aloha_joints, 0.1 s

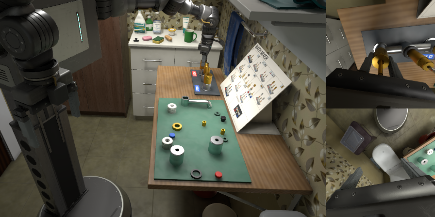R joints 142 38 -124 143 -59 25 -170, 350 -259 1210, 0 0 -100, 0 100 0, 110. L joints 88 67 -127 39 -62 29 -104, 389 782 966, 0 0 -100, 12 -99 0, 41. Torso joints 861. Base. Camera 740 -531 1561, -34 74 -58, 90 44 4
[1.536, 1.174, -2.221, 0.681, -1.087, 0.502, -1.811, 0.37, 2.484, 0.670, -2.172, 2.504, -1.036, 0.432, -2.975, 1.00, 0.861, 0.000, 0.000, 0.000]

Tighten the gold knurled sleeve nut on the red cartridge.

[1.536, 1.174, -2.219, 0.678, -1.090, 0.502, -1.802, 0.29, 2.485, 0.670, -2.172, 2.504, -1.036, 0.431, -2.975, 1.00, 0.861, 0.000, 0.000, 0.000]
